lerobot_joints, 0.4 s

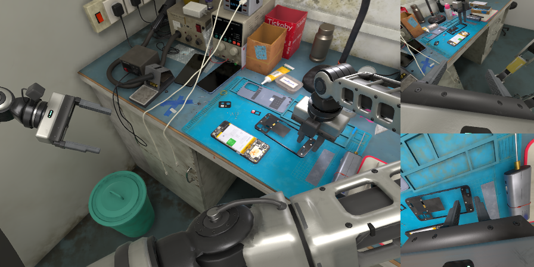R joints 51 114 -74 104 101 -66 -119, 233 -568 789, 1 0 -100, -95 -31 -1, 33. L joints 81 13 -80 65 136 -72 87, 453 -102 904, -41 -77 -49, -78 57 -26, 90. Torso joints 283. Camera -8 -188 1353, 58 -20 -79, -44 -89 -9
{"right_j1.pos": 50.7, "right_j2.pos": 114.2, "right_j3.pos": -74.0, "right_j4.pos": 103.9, "right_j5.pos": 100.8, "right_j6.pos": -66.4, "right_j7.pos": -118.6, "right_grip.pos": 30, "left_j1.pos": 80.5, "left_j2.pos": 13.0, "left_j3.pos": -79.6, "left_j4.pos": 65.1, "left_j5.pos": 135.8, "left_j6.pos": -71.8, "left_j7.pos": 87.4, "left_grip.pos": 82, "t1.pos": 283.2}

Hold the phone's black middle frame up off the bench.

{"right_j1.pos": 50.0, "right_j2.pos": 113.3, "right_j3.pos": -75.8, "right_j4.pos": 103.8, "right_j5.pos": 100.1, "right_j6.pos": -64.0, "right_j7.pos": -118.1, "right_grip.pos": 30, "left_j1.pos": 80.5, "left_j2.pos": 13.0, "left_j3.pos": -79.6, "left_j4.pos": 65.1, "left_j5.pos": 135.8, "left_j6.pos": -71.8, "left_j7.pos": 87.4, "left_grip.pos": 82, "t1.pos": 283.2}
